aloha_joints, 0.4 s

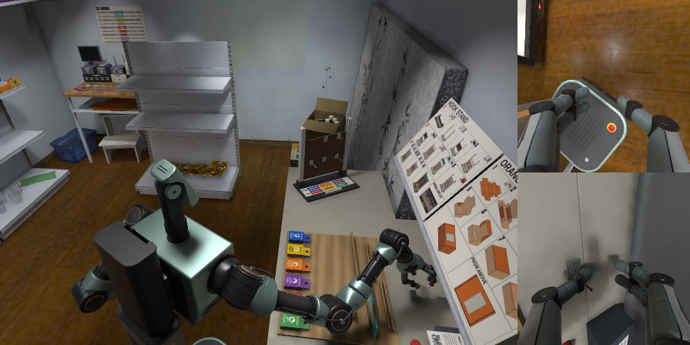R joints 42 38 76 5 -95 38, 607 -620 868, 28 -50 -82, 46 -67 58, 31, tips 0 -25 146, 12 23 147, -12 24 146. L joints -55 10 133 0 -98 -142, 53 292 571, -34 14 -93, 82 52 -22, 39, tips 0 29 146, 12 -28 146, -12 -28 147. Torso joints 542. Base. Camera -362 -675 1878, 64 54 -55, 63 -78 -3
[-0.953, 0.175, 2.320, 0.003, -1.719, -2.484, 0.31, 0.000, 0.029, 0.146, 0.012, -0.028, 0.146, -0.012, -0.028, 0.147, 0.733, 0.662, 1.321, 0.091, -1.662, 0.658, 0.25, 0.000, -0.025, 0.146, 0.012, 0.023, 0.147, -0.012, 0.024, 0.146, 0.542, 0.000, 0.000, 0.000]

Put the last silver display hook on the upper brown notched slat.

[-0.953, 0.175, 2.319, 0.003, -1.720, -2.484, 0.31, 0.000, 0.029, 0.146, 0.012, -0.028, 0.146, -0.012, -0.028, 0.147, 0.630, 0.766, 1.394, 0.212, -1.651, 0.701, 0.25, 0.000, -0.025, 0.145, 0.012, 0.024, 0.147, -0.012, 0.024, 0.146, 0.542, 0.000, 0.000, 0.000]
